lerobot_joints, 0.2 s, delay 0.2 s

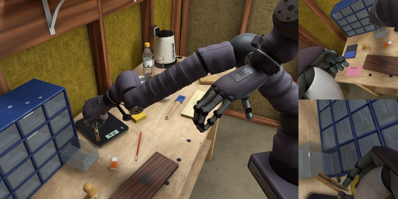R joints -22 40 -37 86 -25 11 0, 764 -376 1014, 15 -39 -91, 98 17 10, 0, tips 14 29 140, 15 53 141, 7 36 71, -9 34 62, -23 33 56. L joints -21 11 35 93 131 -75 -120, 408 -76 1230, 0 0 -100, -100 0 0, 114, tips 15 24 137, 21 -109 141, 4 -109 141, -13 -110 136, -28 -111 118. Torso joints 510. Camera 660 345 1598, -12 -82 -56, -99 16 -2
{"right_j1.pos": -22.2, "right_j2.pos": 40.1, "right_j3.pos": -37.3, "right_j4.pos": 85.7, "right_j5.pos": -25.3, "right_j6.pos": 11.1, "right_j7.pos": 0.0, "right_grip.pos": 0, "right_thumb_x.pos": 14.5, "right_thumb_y.pos": 29.3, "right_thumb_z.pos": 139.7, "right_index_x.pos": 14.6, "right_index_y.pos": 53.1, "right_index_z.pos": 140.7, "right_middle_x.pos": 7.0, "right_middle_y.pos": 36.2, "right_middle_z.pos": 71.0, "right_ring_x.pos": -8.7, "right_ring_y.pos": 33.9, "right_ring_z.pos": 62.0, "right_little_x.pos": -23.0, "right_little_y.pos": 33.5, "right_little_z.pos": 55.6, "left_j1.pos": -20.8, "left_j2.pos": 11.0, "left_j3.pos": 35.0, "left_j4.pos": 93.1, "left_j5.pos": 131.0, "left_j6.pos": -75.2, "left_j7.pos": -119.8, "left_grip.pos": 100, "left_thumb_x.pos": 15.0, "left_thumb_y.pos": 24.4, "left_thumb_z.pos": 137.4, "left_index_x.pos": 21.1, "left_index_y.pos": -109.2, "left_index_z.pos": 140.6, "left_middle_x.pos": 4.0, "left_middle_y.pos": -109.3, "left_middle_z.pos": 140.5, "left_ring_x.pos": -12.6, "left_ring_y.pos": -110.0, "left_ring_z.pos": 135.9, "left_little_x.pos": -28.1, "left_little_y.pos": -111.1, "left_little_z.pos": 118.1, "t1.pos": 510.5}

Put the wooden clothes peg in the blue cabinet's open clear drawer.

{"right_j1.pos": -20.8, "right_j2.pos": 48.9, "right_j3.pos": -34.0, "right_j4.pos": 76.3, "right_j5.pos": -32.1, "right_j6.pos": 10.0, "right_j7.pos": 4.5, "right_grip.pos": 0, "right_thumb_x.pos": 14.7, "right_thumb_y.pos": 35.0, "right_thumb_z.pos": 138.5, "right_index_x.pos": 15.9, "right_index_y.pos": 46.8, "right_index_z.pos": 138.3, "right_middle_x.pos": 6.9, "right_middle_y.pos": 36.2, "right_middle_z.pos": 70.9, "right_ring_x.pos": -8.7, "right_ring_y.pos": 33.5, "right_ring_z.pos": 62.8, "right_little_x.pos": -22.5, "right_little_y.pos": 33.1, "right_little_z.pos": 56.4, "left_j1.pos": -20.8, "left_j2.pos": 11.0, "left_j3.pos": 35.0, "left_j4.pos": 92.9, "left_j5.pos": 131.1, "left_j6.pos": -75.3, "left_j7.pos": -119.9, "left_grip.pos": 100, "left_thumb_x.pos": 15.0, "left_thumb_y.pos": 24.4, "left_thumb_z.pos": 137.4, "left_index_x.pos": 21.1, "left_index_y.pos": -109.2, "left_index_z.pos": 140.6, "left_middle_x.pos": 4.0, "left_middle_y.pos": -109.3, "left_middle_z.pos": 140.5, "left_ring_x.pos": -12.6, "left_ring_y.pos": -110.0, "left_ring_z.pos": 135.9, "left_little_x.pos": -28.1, "left_little_y.pos": -111.1, "left_little_z.pos": 118.1, "t1.pos": 509.4}
